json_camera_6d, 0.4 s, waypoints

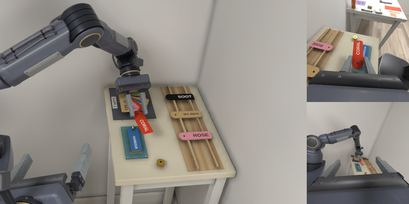R -175 99 637, 10 -54 84, 95 -19 -23, 110. L -49 33 1177, 21 96 -18, -93 14 -33, 35. Base. Camera 825, 10 -79 -61
{"right": {"position": [-0.175, 0.099, 0.637], "rotation": [-0.282, -0.821, -0.497, 0.954, -0.187, -0.233], "gripper": 0.110}, "left": {"position": [-0.049, 0.033, 1.177], "rotation": [0.293, -0.235, -0.927, -0.932, 0.144, -0.332], "gripper": 0.035}, "base": [0.000, 0.000, 0.000]}

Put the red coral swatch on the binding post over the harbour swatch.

{"right": {"position": [-0.175, 0.099, 0.638], "rotation": [-0.283, -0.820, -0.497, 0.954, -0.187, -0.234], "gripper": 0.110}, "left": {"position": [-0.064, 0.062, 1.168], "rotation": [0.170, -0.231, -0.958, -0.983, 0.021, -0.180], "gripper": 0.026}, "base": [0.000, 0.000, 0.000]}
